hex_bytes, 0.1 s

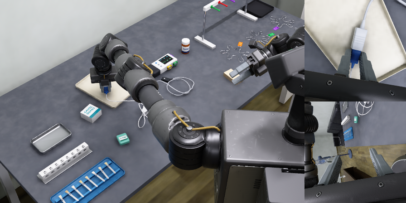R 287 1044 1200, -84 43 -33, 28 87 41, 60. L -214 1232 1355, -3 98 18, 99 0 13, 19. Camera 1262, -1 70 72, 100 1 0

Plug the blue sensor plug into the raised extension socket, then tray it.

8008008008008008007457FA802822800800800FFB
